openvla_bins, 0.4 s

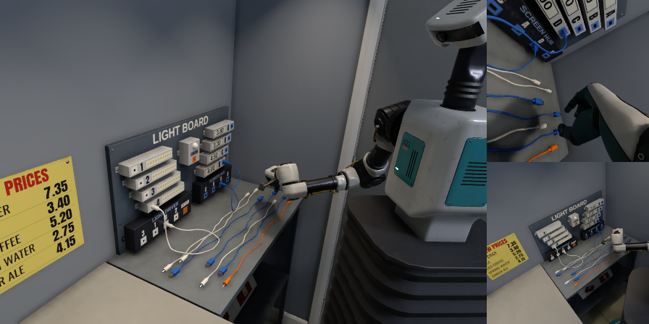R 129 107 1362, 15 64 75, -47 -63 62, 13, tips 15 27 124, 16 67 125, 6 43 74, -10 40 66, -21 39 60. Base. Camera 701, 6 -92 -38

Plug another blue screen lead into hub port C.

104 152 154 144 106 52 34 128 128 128 128 128 128 128 128 128 128 128 128 128 128 128 128 128 128
